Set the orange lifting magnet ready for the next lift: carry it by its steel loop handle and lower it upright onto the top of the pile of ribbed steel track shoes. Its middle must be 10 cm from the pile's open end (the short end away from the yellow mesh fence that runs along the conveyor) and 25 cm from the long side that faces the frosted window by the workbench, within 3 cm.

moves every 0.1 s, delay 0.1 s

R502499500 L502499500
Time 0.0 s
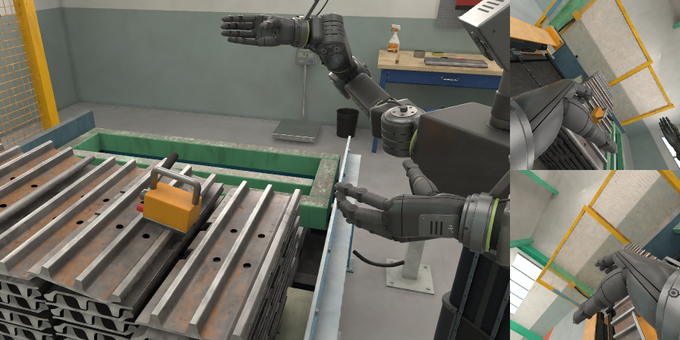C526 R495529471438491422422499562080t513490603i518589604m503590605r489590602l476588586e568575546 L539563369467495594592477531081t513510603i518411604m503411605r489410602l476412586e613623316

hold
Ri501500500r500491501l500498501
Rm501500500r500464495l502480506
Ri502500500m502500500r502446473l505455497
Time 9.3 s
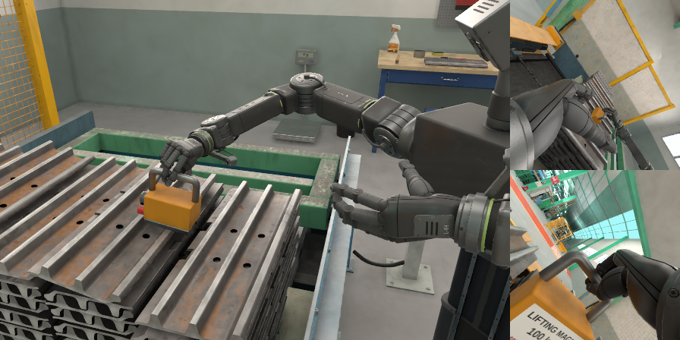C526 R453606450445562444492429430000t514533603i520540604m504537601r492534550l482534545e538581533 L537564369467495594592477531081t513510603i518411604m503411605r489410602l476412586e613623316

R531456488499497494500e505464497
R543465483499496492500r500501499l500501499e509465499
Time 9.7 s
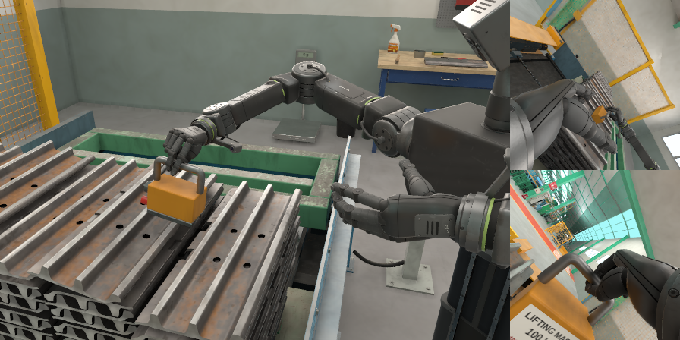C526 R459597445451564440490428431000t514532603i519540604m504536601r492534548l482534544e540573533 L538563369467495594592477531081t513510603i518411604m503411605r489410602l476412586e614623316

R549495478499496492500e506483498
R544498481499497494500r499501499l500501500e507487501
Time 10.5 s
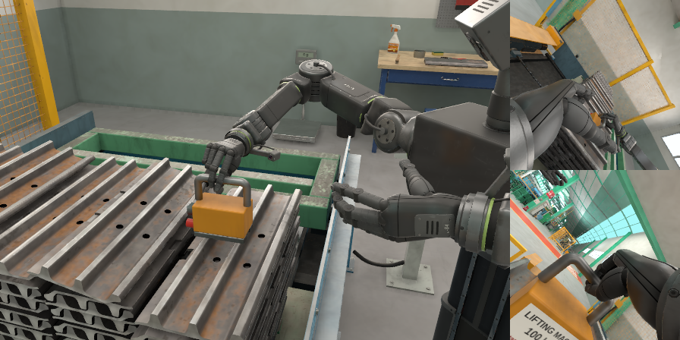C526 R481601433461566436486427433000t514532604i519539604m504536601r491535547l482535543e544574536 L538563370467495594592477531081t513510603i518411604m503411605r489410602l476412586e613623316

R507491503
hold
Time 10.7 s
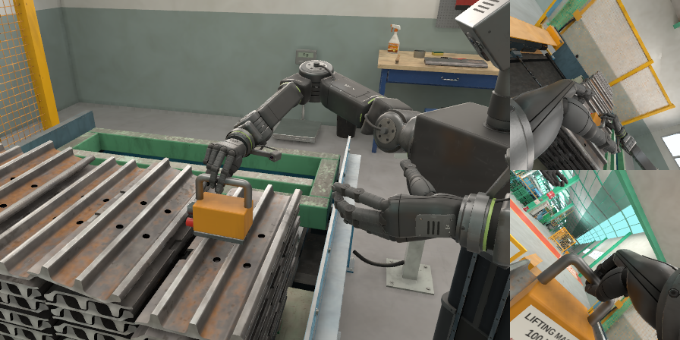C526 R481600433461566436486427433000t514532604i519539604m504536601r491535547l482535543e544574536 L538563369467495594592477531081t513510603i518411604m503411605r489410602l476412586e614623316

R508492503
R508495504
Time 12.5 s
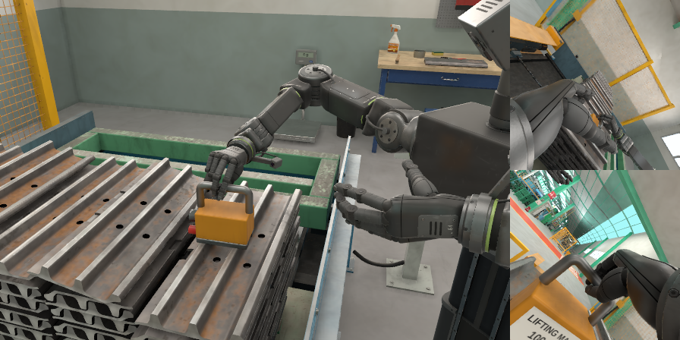C526 R482605432462567436486428432000t513530604i519541604m504538601r491535547l482535543e543577536 L538564369467495594592477531081t513510603i518411604m503411605r489410602l476412586e613623316

Rt500490501i500514501m500516503r500499503l500499503
Rt500486501i500517501m500525503
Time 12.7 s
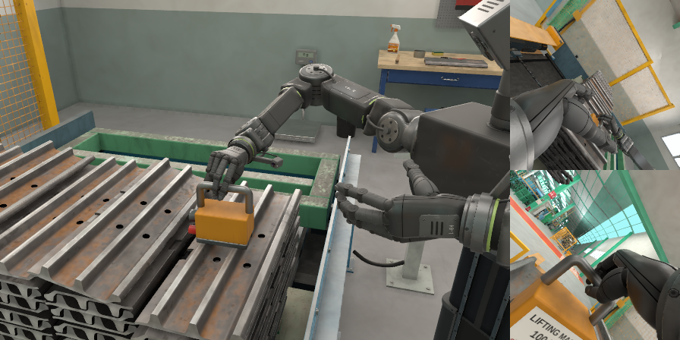C526 R482605433462567437486428432000t513529604i519543605m504540601r491535547l482535543e543577536 L539563369467495594592477531081t513510603i518411604m503411605r489410602l476412586e613623316

Rt500490501i501515501m501520503r500499506l500499503
Ri501509500m501509501
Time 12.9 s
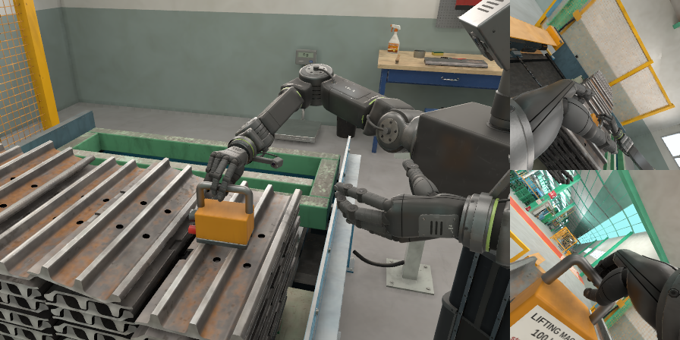C526 R482605433462567437486428432018t513522604i519552605m504552604r491534549l481535545e543577536 L539563369467495594592477531081t513510603i518411604m503411605r489410602l476412586e613623316

Rl501498503
Rr500500502
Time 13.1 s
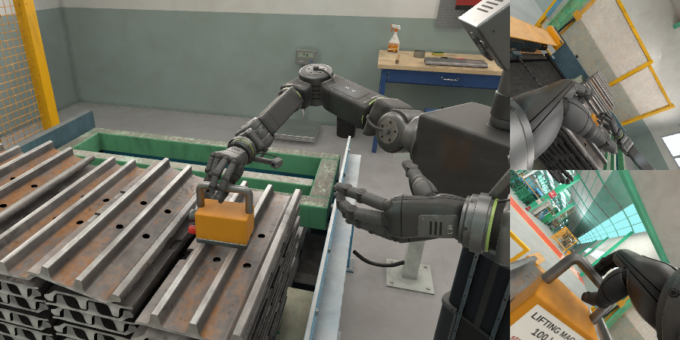C526 R482606433462567437486428432031t513517605i520560605m505562605r491533553l481534546e543577536 L538564369467495594592477531081t513510603i518411604m503411605r489410602l476412586e613623316

hold
Ri500501500r500500501l500500502
R504496503t500497500i500503500m500503500r500500501
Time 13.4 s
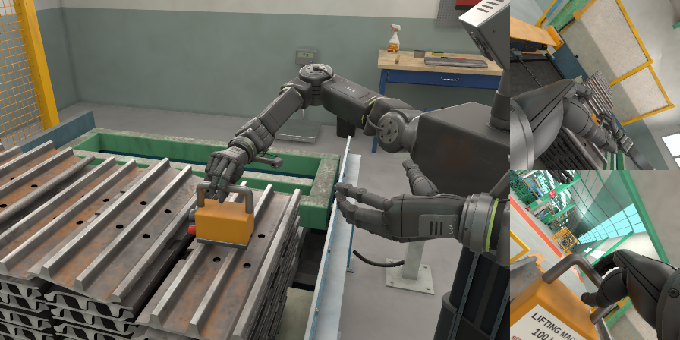C526 R482606433462568437486428432032t513517605i520561605m505561605r491533555l482532549e543577536 L539563369467495594592477531081t513510603i518411604m503411605r489410602l476412586e613623316

R507491507t500499500i500501500m500501500
R511483514t500494500i500506500m500506500
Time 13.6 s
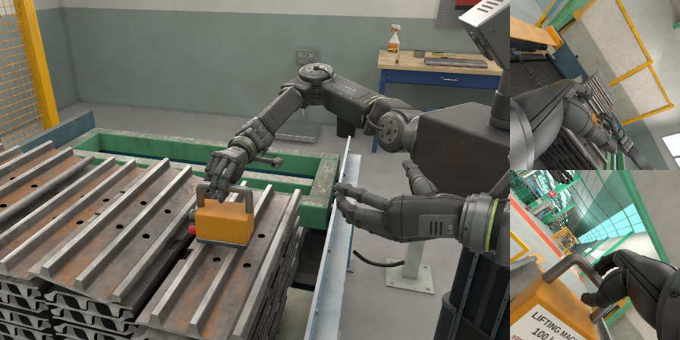C526 R483605433462568437486428432035t513516605i520563605m505563605r491533555l482533550e543577536 L538563369467495594592477531081t513510603i518411604m503411605r489410602l476412586e613623316

R514477520t500499500i500501500m500501500
R516470524t500494500i500506500m500506500
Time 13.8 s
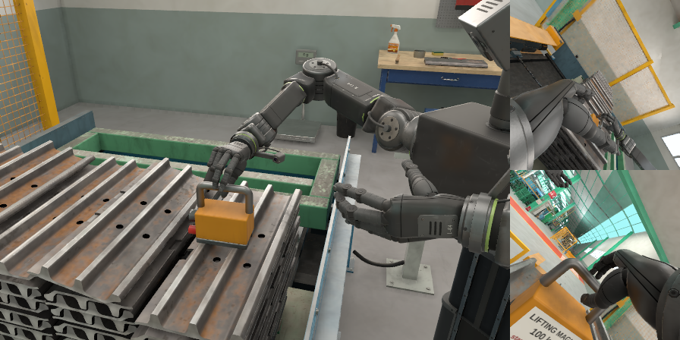C526 R484602436462568437486428432039t513513605i520565605m505565605r491533555l482533550e545573537 L538563369467495594592477531081t513510603i518411604m503411605r489410602l476412586e613623316

R518465526t500499500i500501500m500501500
R517463524t500494500i500506500m500506500
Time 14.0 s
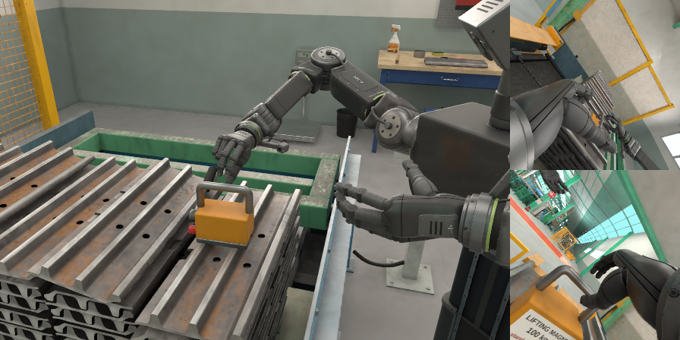C526 R487597440462567437486428432043t513512605i520567605m505567605r491533555l482533550e550566538 L539563369467495594592477531081t513510603i518411604m503411605r489410602l476412586e613623316

R515465521t500499500i500501500m500501500
R511471515t500494500i500506500m500506500
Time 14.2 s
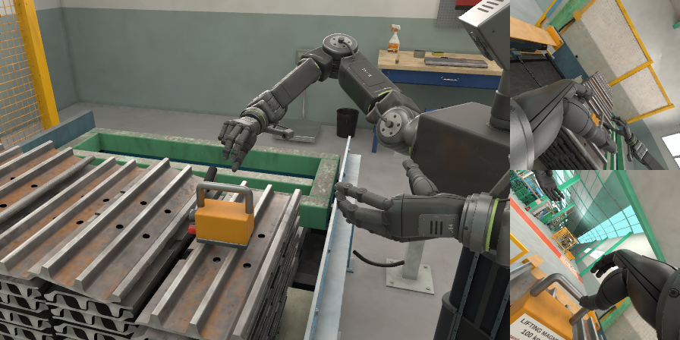C526 R489591444462567437486428432047t513510605i520569605m505569605r491533555l482533550e557558538 L539563369467495594592477531081t513510603i518411604m503411605r489410602l476412586e613623316

R508477511t500492500i500508500m500508500
R505485506
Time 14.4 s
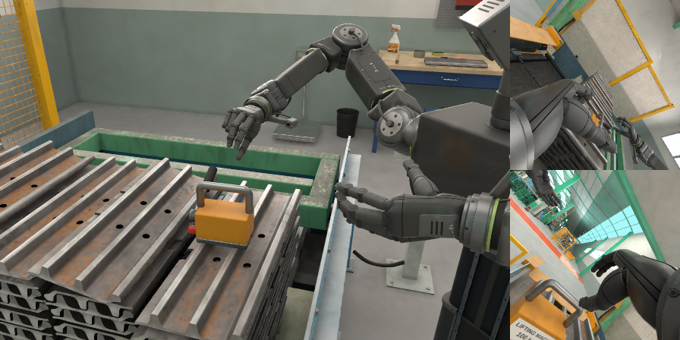C526 R491586447462568437486428432051t513507605i520572605m505571605r491533555l482533550e562552537 L539563369467495594592477531081t513510603i518411604m503411605r489410602l476412586e613623316

R503492503
Ri500501500
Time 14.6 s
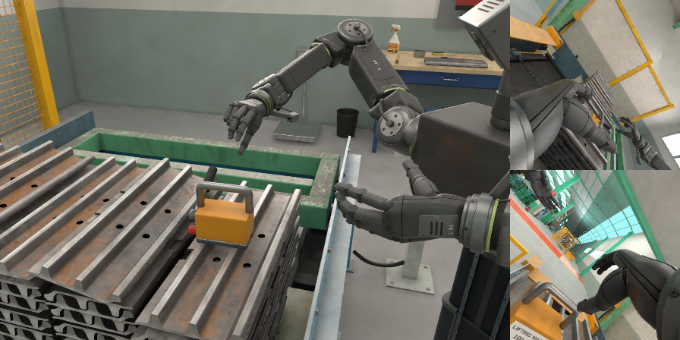C526 R492584448462568437486428432062t513502605i520577605m505577605r491533555l482533550e565549536 L539563369467495594592477531081t513510603i518411604m503411605r489410602l476412586e613623316

hold
hold
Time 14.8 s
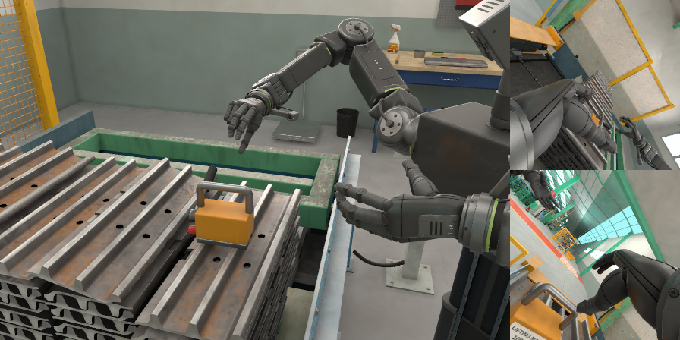C526 R492583448462568437486428432064t513501605i520578605m505577605r491533555l482533550e565549536 L539563369467495594592477531081t513510603i518411604m503411605r489410602l476412586e613623316

hold
hold
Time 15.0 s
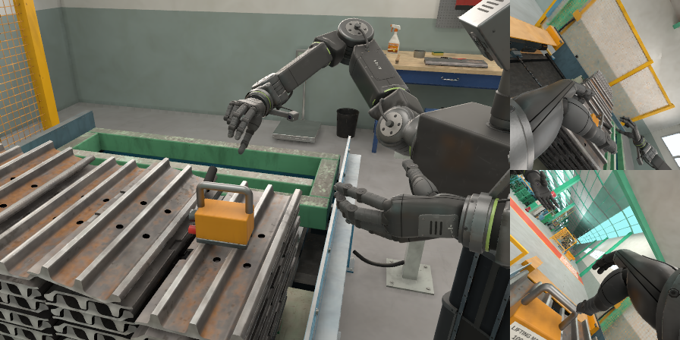C526 R492583448462568437486428432064t513501605i520578605m505578605r491533555l482533550e565549536 L539563369467495594592477531081t513510603i518411604m503411605r489410602l476412586e613623316

hold
hold
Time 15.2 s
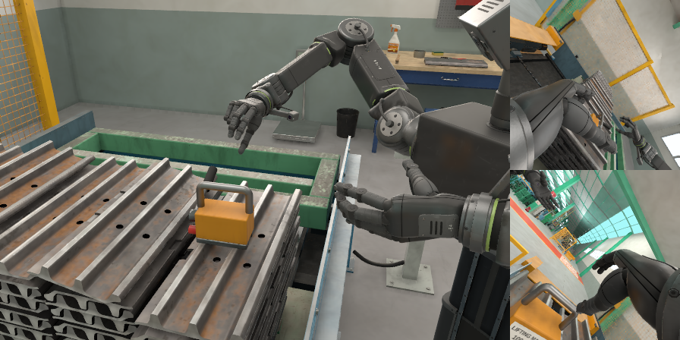C526 R492583448462568437486428432064t513501605i520578605m505578605r491533555l482533550e565549536 L539563369467495594592477531081t513510603i518411604m503411605r489410602l476412586e613623316

hold
hold
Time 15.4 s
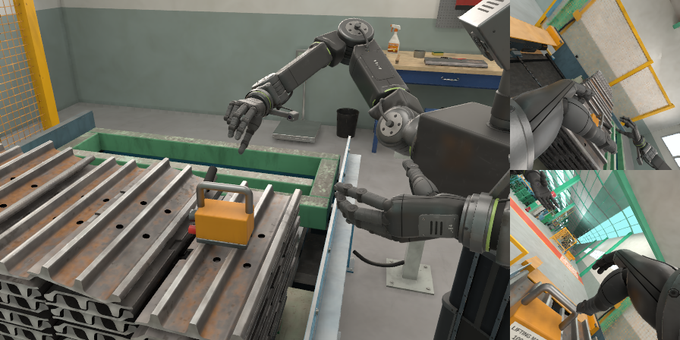C526 R492583448462568437486428432064t513501605i520578605m505578605r491533555l482533550e565549536 L539563369467495594592477531081t513510603i518411604m503411605r489410602l476412586e613623316

done
